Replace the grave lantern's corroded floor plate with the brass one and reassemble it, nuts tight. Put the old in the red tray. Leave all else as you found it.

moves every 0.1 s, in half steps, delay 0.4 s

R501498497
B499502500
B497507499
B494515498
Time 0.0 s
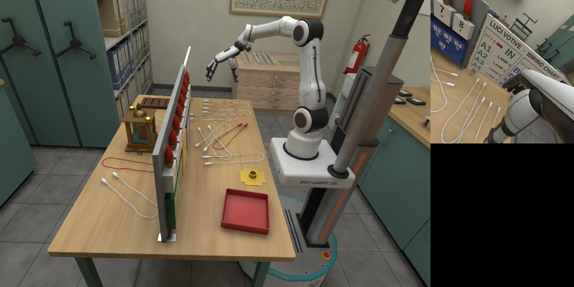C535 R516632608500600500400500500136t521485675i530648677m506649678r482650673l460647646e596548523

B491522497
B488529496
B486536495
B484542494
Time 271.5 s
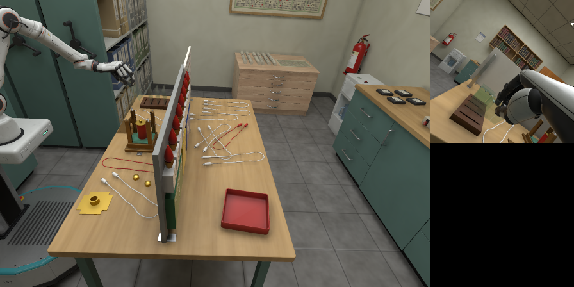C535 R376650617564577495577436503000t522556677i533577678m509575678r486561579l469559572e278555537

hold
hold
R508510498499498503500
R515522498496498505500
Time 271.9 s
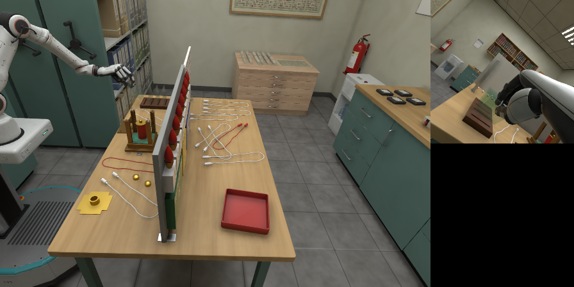C535 R374654624569572496572431504000t522556677i533577678m509575678r486561579l469559572e279563547

R514524496
R508516498
R503510498
R503508498
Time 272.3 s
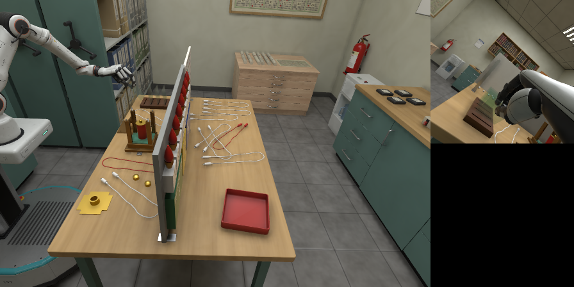C535 R376656624568573496573432505000t522556676i533577678m509575678r486561579l469559572e279563547

R503504501503498501500
R505502504
R506498499505496501500
R508498490506496506500
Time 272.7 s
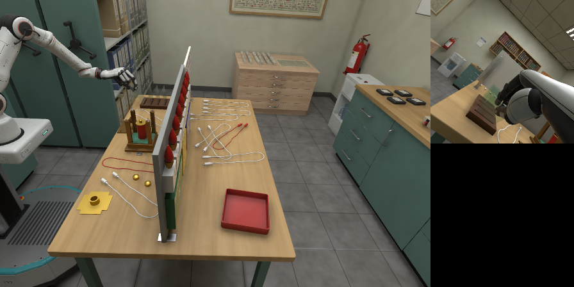C535 R378660624568574495574433506000t522556676i533577678m509575678r486561579l469559572e281565549

R517492490503498517500
R525486494501500528500
R533484496500500535500
R535484495501500537500
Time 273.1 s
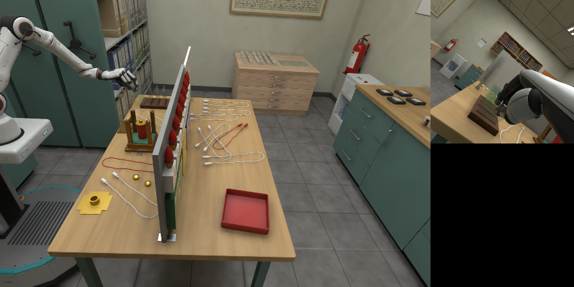C535 R379661624567575499574433505000t522556676i533577678m509575678r486561579l469559572e282565549

R539486495501500537500
R537490496500500535500
R530494496501500528500
R521494499501500521500
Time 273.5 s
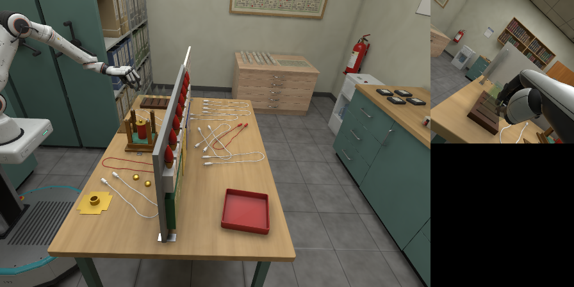C535 R384659623550587499587451505000t522556676i533577678m509576678r486561579l469559572e284561543

R509494499502500511500
hold
hold
R499496498
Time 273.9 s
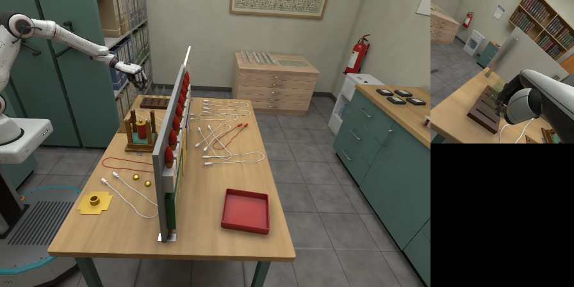C535 R390659623527596499596473505000t522556676i533577678m509576679r486561579l469559572e289560539

hold
R502500499
R503502498501500502500
R502504496
R501506497
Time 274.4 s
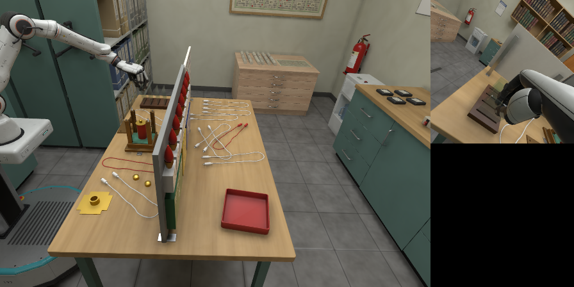C535 R391658623525597500597475505000t522556676i533577678m509576679r486561579l469559572e290561539

R499508498
R499496498
hold
hold
